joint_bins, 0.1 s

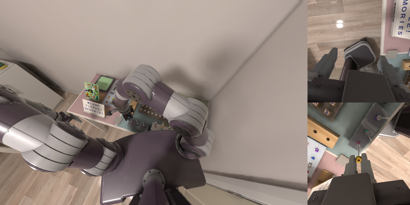R joints -52 29 28 95 -1 27 123, 302 117 174, 1 0 -100, -94 -34 -1, 14. L joints 52 11 30 110 0 29 -4, 263 445 235, 0 1 -100, 74 -68 0, 94. Torso joints 782. Base. Camera 7 -7 860, 49 -8 -87, -15 -99 0

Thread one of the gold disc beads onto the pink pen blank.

128 129 128 127 128 127 128 0 128 128 128 128 128 128 128 255 128 128 128 128
